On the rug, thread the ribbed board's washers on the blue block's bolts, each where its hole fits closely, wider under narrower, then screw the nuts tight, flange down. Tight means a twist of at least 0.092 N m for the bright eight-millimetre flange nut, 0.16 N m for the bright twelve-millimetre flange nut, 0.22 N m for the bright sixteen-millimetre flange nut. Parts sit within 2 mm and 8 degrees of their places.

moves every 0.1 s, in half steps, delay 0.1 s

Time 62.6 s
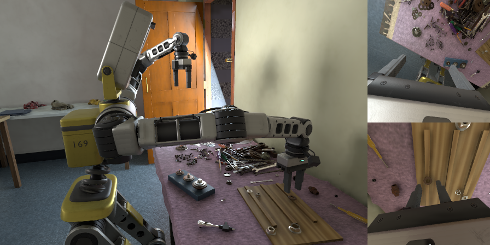C514 R588607419499600500406499465037e526540385 L497528527500600500550500413110e439501559

R501500502
hold
R500502500
R500514500
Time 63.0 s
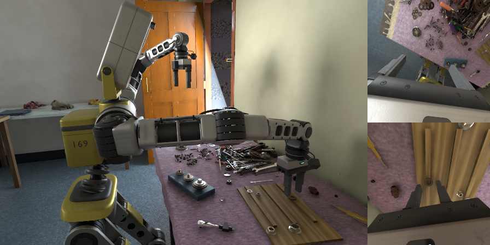C514 R588609419500600500406500465037e526540385 L497528527500600500550500413110e439501559

R502526499500502500500
R502526499
R502518499
R500508500
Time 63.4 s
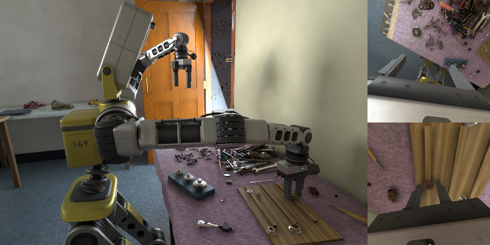C514 R589614419500600500406500466037e526543386 L497528527500600500550500413110e439501559

hold
hold
R500500500500500500464
hold
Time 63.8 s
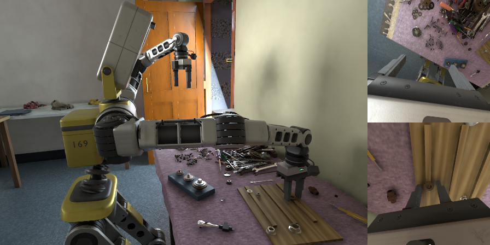C514 R588615419500600500406500466035e527543386 L497528527500600500550500413110e439501559

hold
hold
R500496500
R500476500
R496454502
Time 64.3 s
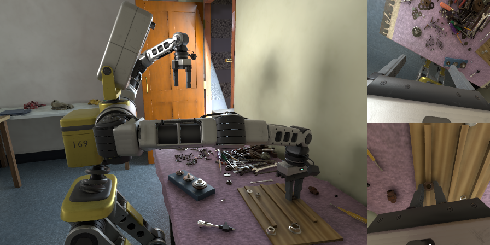C514 R588614419500600500406500466025e527543386 L497528527500600500550500413110e439501559

R480436508
R455430516
R428448525e483442453
R409474531e482450456
